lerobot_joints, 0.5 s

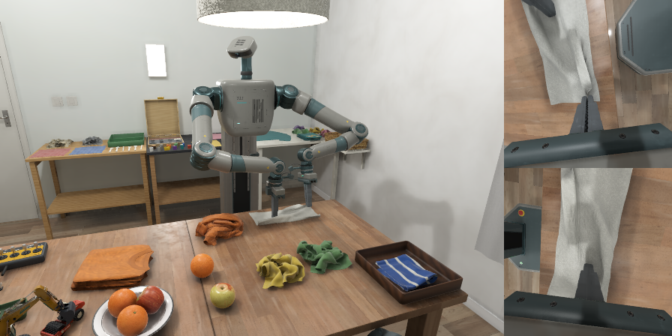R joints 63 13 -101 102 60 -80 4, 455 24 14, 0 0 -100, 100 0 0, 0. L joints 50 53 -98 133 29 -79 -1, 397 239 22, 26 0 -97, -97 0 -26, 3. Torso joints 779. Base. Camera 1712 -487 712, -91 29 -32, 30 95 0
{"right_j1.pos": 63.1, "right_j2.pos": 13.4, "right_j3.pos": -100.7, "right_j4.pos": 102.2, "right_j5.pos": 60.1, "right_j6.pos": -80.1, "right_j7.pos": 4.2, "right_grip.pos": 0, "left_j1.pos": 50.2, "left_j2.pos": 53.2, "left_j3.pos": -98.4, "left_j4.pos": 133.3, "left_j5.pos": 28.7, "left_j6.pos": -78.6, "left_j7.pos": -0.6, "left_grip.pos": 2, "t1.pos": 778.8, "forward.pos": 0.0, "left.pos": 0.0, "turn_left.pos": 0.0}

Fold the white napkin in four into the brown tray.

{"right_j1.pos": 64.1, "right_j2.pos": 13.6, "right_j3.pos": -100.0, "right_j4.pos": 103.7, "right_j5.pos": 61.1, "right_j6.pos": -81.3, "right_j7.pos": 4.8, "right_grip.pos": 0, "left_j1.pos": 51.3, "left_j2.pos": 52.7, "left_j3.pos": -98.1, "left_j4.pos": 132.6, "left_j5.pos": 32.3, "left_j6.pos": -79.1, "left_j7.pos": -1.7, "left_grip.pos": 23, "t1.pos": 778.8, "forward.pos": -0.2, "left.pos": 0.0, "turn_left.pos": 0.0}
